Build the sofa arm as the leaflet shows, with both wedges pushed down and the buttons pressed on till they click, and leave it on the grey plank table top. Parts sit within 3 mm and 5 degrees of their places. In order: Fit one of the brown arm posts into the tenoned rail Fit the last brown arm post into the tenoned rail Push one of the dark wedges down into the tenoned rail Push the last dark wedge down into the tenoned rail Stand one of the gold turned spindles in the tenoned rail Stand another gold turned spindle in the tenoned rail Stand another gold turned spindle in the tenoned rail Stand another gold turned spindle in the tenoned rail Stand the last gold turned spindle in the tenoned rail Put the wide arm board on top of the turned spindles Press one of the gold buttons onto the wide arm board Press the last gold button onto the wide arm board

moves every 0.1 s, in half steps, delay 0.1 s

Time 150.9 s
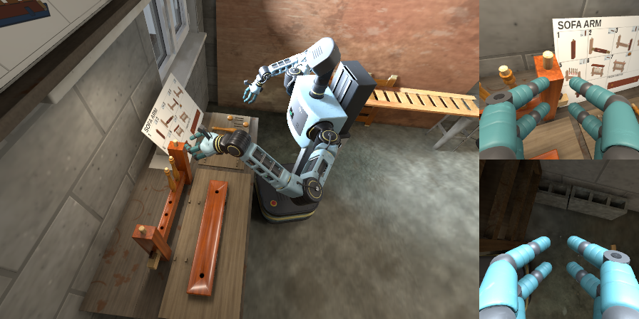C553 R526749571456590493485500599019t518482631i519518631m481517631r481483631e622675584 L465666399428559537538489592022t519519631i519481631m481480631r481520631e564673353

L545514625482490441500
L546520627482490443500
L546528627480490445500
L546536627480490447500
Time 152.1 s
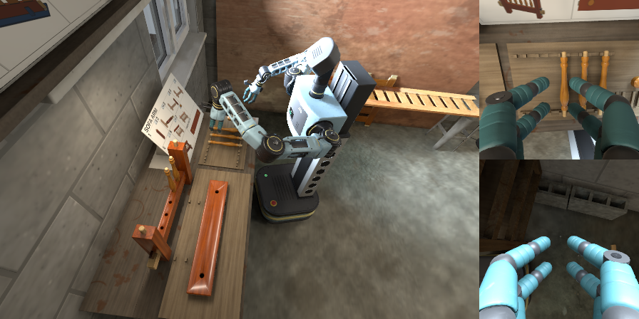C553 R526749571456590493485500599019t518482631i519518631m481517631r481483631e622675584 L482698449492600504515497599022t519519631i519481631m481480631r481520631e536666392

L509602519493496486500
L507588512495498490500
L507570508498498494500
L504554504
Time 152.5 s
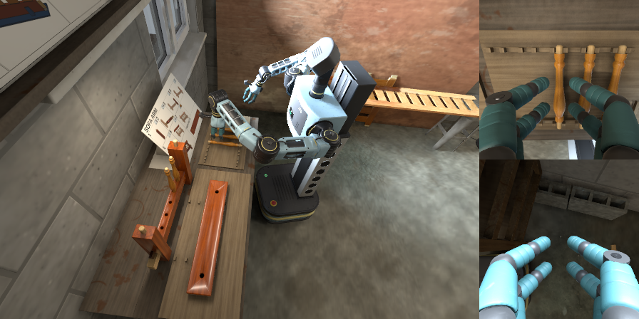C553 R526749571456590493485500599019t518482631i519518631m481517631r481483631e622675584 L483712452499600501513500599022t519519631i519481631m481480631r481520631e534671395

L504536502
L502520500500500500500
hold
hold
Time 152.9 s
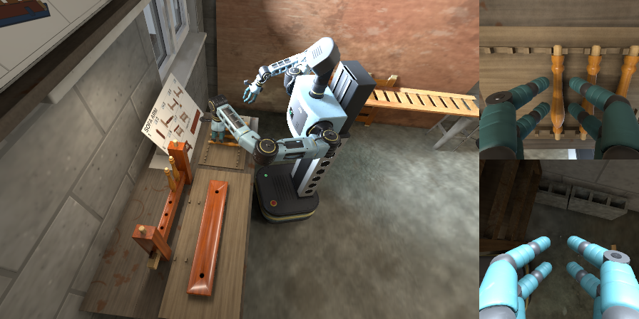C553 R526749571456589493485500599019t518482631i519518631m481517631r481483631e622675584 L484718453500600500513500599022t519519631i519481631m481480631r481520631e534674395

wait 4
L502500496
hold
hold
hold
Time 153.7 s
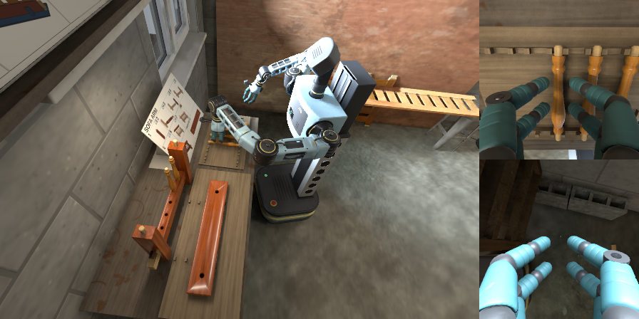C553 R526749571456589493485500599019t518482631i519518631m481517631r481483631e622675584 L484718452500600500513500599022t519519631i519481631m481480631r481520631e534674395

hold
L504508498
L506520498
L504530498
L504534498
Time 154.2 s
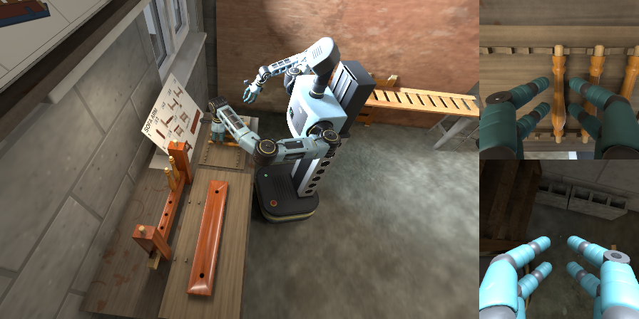C553 R526749571456589493485500599019t518482631i519518631m481517631r481483631e622675584 L484721452500600500513500599022t519519631i519481631m481480631r481520631e534676395

L502532500
L502526498
L502516498
hold
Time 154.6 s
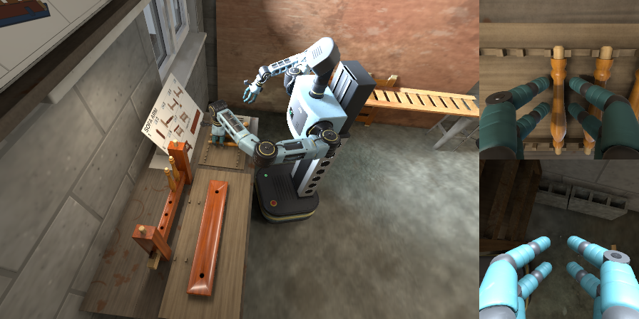C553 R526749571456589493485500599019t518482631i519518631m481517631r481483631e622675584 L484725452500600500513500599022t519519631i519481631m481480631r481520631e534678394

hold
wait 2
Lt500495500i500504500m500505500r500496500
hold
Lt500495500i500504500m500505500r500496500
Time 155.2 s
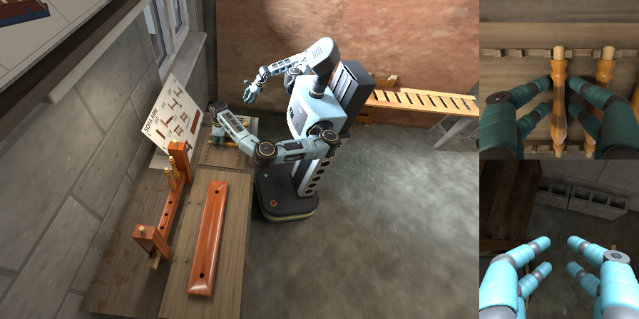C553 R526749571456589493485500599019t518482631i519518631m481517631r481483631e622675584 L484726452500600500513500599019t519517631i519482631m481482631r481518631e534678394

Lt500495500i500504500m500505500r500496500
L502500500t500495500i500504500m500501500r500496500
Lt500499500i500504500r500496500
L502490500t500499500i500501500m500503499r500499500
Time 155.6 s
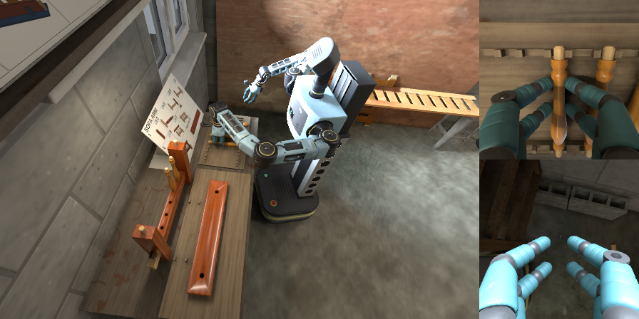C553 R526749571456589493485500599019t518482631i519518631m481517631r481483631e622675584 L484726452500600500513500599010t519512631i519486631m481485632r481515631e534678394

L502472498t500493497i500510496m500513495r500491496
L502446496500500502500t500487494i500518491m500522490r500482491
L501418492502500506500t500484492i500523488m500526487r500477488
L497396482505502512500
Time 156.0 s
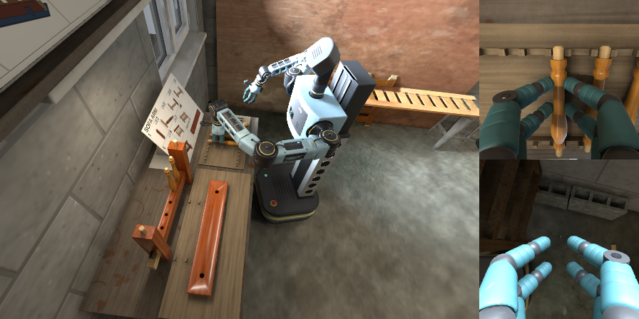C553 R526749571456590493485500599019t518482631i519518631m481517631r481483631e622675584 L484722452500600500513500599007t519511631i519487631m481486631r481513631e534676394

L489380467510504521500t500486494
L484376447512506529500t500487494
L477376430515506535500
L472382416515506537500
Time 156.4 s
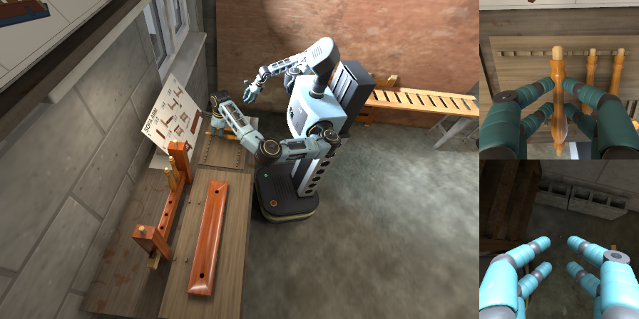C553 R526749571456589493485500599019t518482631i519518631m481517631r481483631e622675584 L482702447487599505515497599006t519510630i519488630m481487631r481513630e537668386

L467390406515508539500
L464398398515508541500
L462404395513508541500
L462410391513506541500
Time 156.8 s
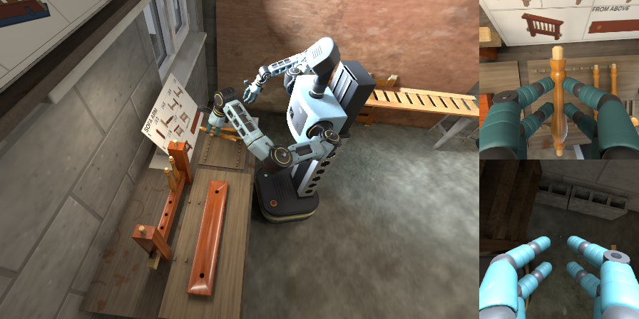C553 R526749571456589493485500599019t518482631i519518631m481517631r481483631e622675584 L476687434469594514520492598006t519510630i519488630m481487631r481513630e543665376

L459414387513506541500
L457418385513506543500
L457420383513506545500
L457422381514506547500
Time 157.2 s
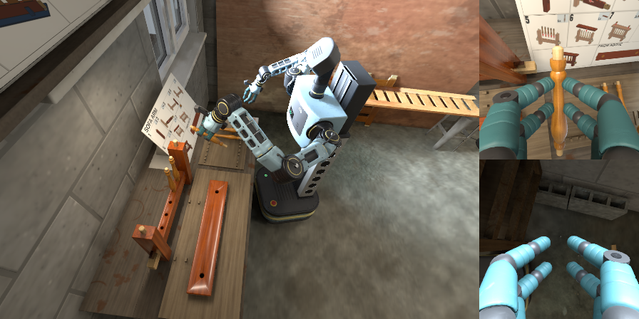C553 R526749571456589493485500599019t518482631i519518631m481517631r481483631e622675584 L468671415447582523526490596006t519510630i519488630m481487631r481513630e552665364

L457424381514504549500
L457426379514504549500
L455428379514504549500
L453434377512504547500
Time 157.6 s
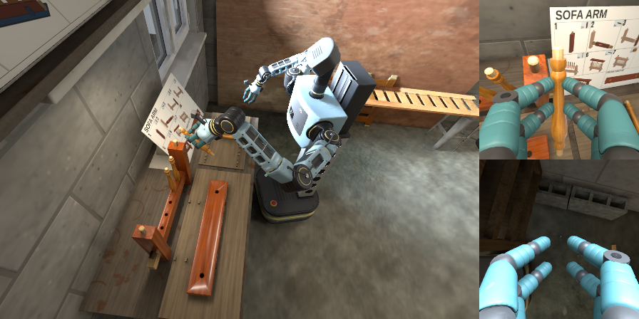C553 R526749571456589493485500599019t518482631i519518631m481517631r481483631e622675584 L460658396429563531532490594006t519510630i519488630m481487631r481513630e559668357

L453440375512504549500
L450456373512502551500
L448472370514502555500
L448504371514502557500
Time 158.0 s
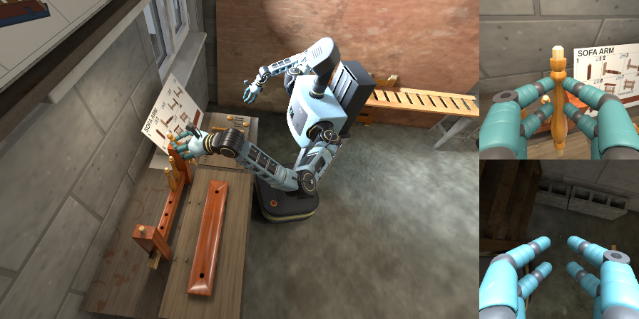C553 R526749571456589493485500599019t518482631i519518631m481517631r481483631e622675584 L452649376416540537537493593006t519510630i519488630m481487631r481513630e561672356

L453542381514502555500
L463576403512498549500
L473596428509496539500
L482600453508496529500
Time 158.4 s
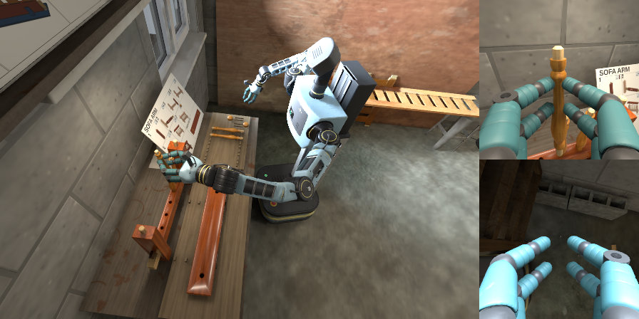C553 R526749571456589493485500599019t518482631i519518631m481517631r481483631e622675584 L445654358409512540540498592006t519510630i519488630m481487631r481512630e561683355

L490592475505498518500
L497576486503500512500
L500558494
L500540498500500504500
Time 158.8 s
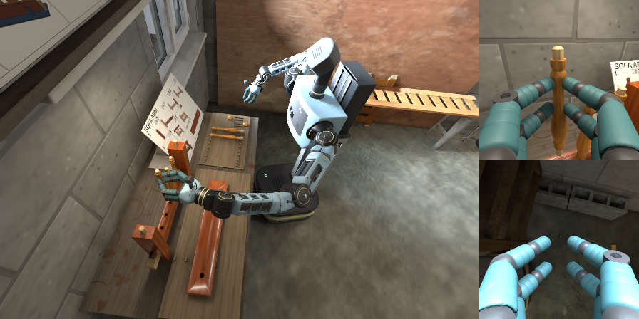C553 R526749571456589493485500599019t518482631i519518631m481517631r481483631e622675584 L443667354408502539539500592006t519510630i519488630m481487631r481512630e562690356

L500522500
hold
hold
hold
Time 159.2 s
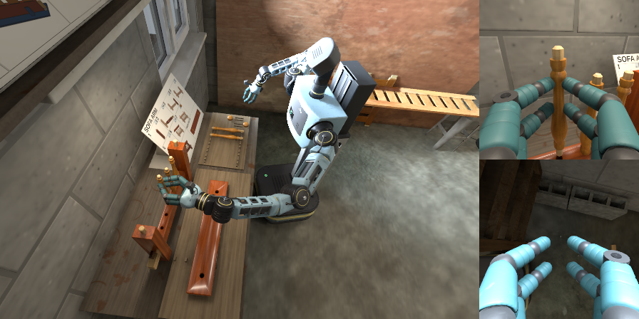C553 R526749571456589493485500599019t518482631i519518631m481517631r481483631e622675584 L442672353408500539539500592006t519510630i519488630m481487631r481512630e562694356

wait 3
L502498504
hold
hold
Lt500488495i500523488
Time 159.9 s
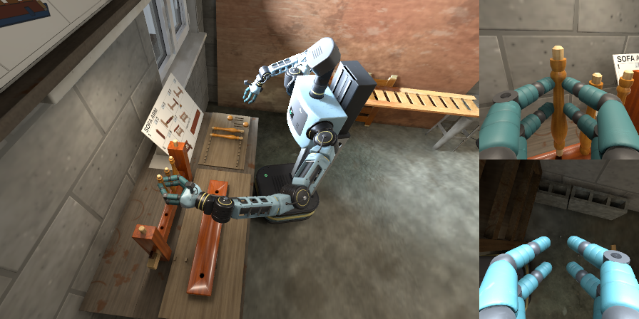C553 R526749571456589493485500599019t518482631i519518631m481517631r481483631e622675584 L442672354408500539539500592006t519510630i519488630m481487631r481512630e563694356

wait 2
L504500500
L506504500498500502500
L506508500
L506510500
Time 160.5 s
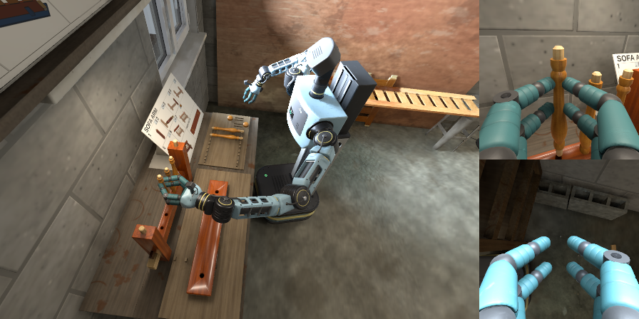C553 R526749571456589493485500599019t518482631i519518631m481517631r481483631e622675584 L443673353408500539539501592006t519510630i519488630m481487631r481512630e563694356

L504512500498500500500
L504512500
L504512500
L504512500
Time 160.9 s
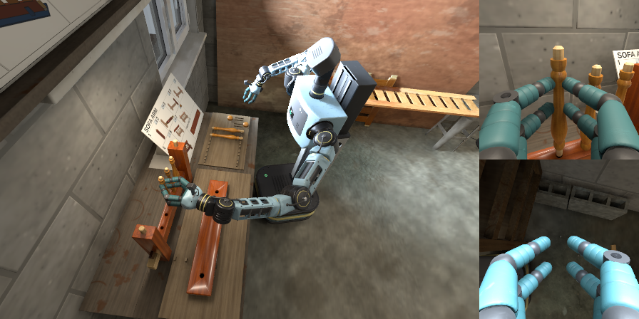C553 R526749571456589493485500599019t518482631i519518631m481517631r481483631e622675584 L443675353408500539539502592006t519510630i519488630m481487631r481512630e564695356

L502512500
L502512502
L502512502
L502512502
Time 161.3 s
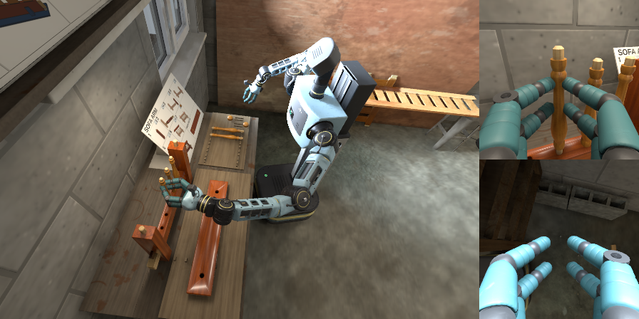C553 R526749571456590493485500599019t518482631i519518631m481517631r481483631e622675584 L443677353408500539539502592006t519510630i519488630m481487631r481512630e564696356

L502512500
L502512500
L502512500
L502512500
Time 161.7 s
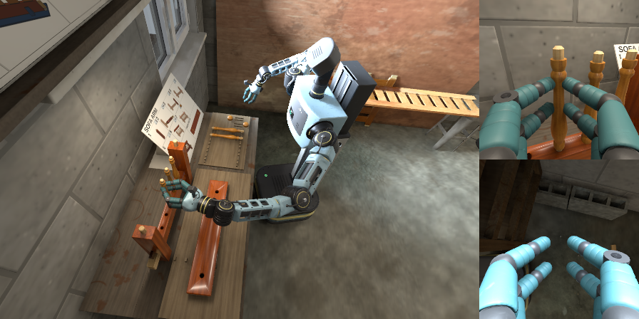C553 R526749571456589493485500599019t518482631i519518631m481517631r481483631e622675584 L443679353408500539539502592006t519510630i519488630m481487631r481512630e564697356

L502510500
hold
hold
hold
